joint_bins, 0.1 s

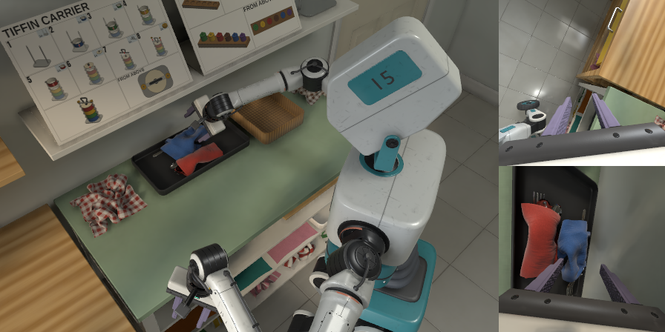R joints 97 20 -110 66 -115 65 -9, 723 -200 878, 58 -23 -78, 71 -33 62, 90. L joints 113 92 -98 126 85 -95 -48, 367 432 926, 22 12 -97, 96 15 24, 51. Torso joints 287. Base. Camera 51 764 1942, 29 -61 -74, -90 -43 0

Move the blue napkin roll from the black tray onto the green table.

125 126 130 120 133 126 122 187 128 128 128 128 128 128 128 102 128 128 128 128
